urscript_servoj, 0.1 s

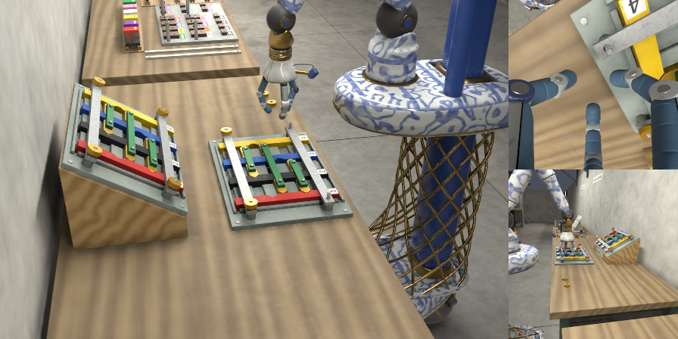R joints -14 21 -2 129 2 30 -22, 401 75 83, 0 1 -100, 84 54 0, 42, tips 0 -29 147, 25 15 146, -25 15 146. Torso joints 586. Base. Camera 741 1559 784, -15 -85 -51, -98 18 0
servoj([-0.2406, 0.3722, -0.0334, 2.2484, 0.0357, 0.5226, -0.3866])
rq_move(180)
set_thumb([0.000, -0.029, 0.147])
set_index([0.025, 0.015, 0.146])
set_middle([-0.025, 0.015, 0.146])
set_torso([0.586])
set_base([0.000, 0.000, 0.0000])

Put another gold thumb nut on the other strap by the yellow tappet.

servoj([-0.0179, 0.3707, 0.0280, 2.2954, -0.0123, 0.4793, -0.7894])
set_middle([-0.025, 0.014, 0.146])
set_base([0.000, 0.000, -0.0001])
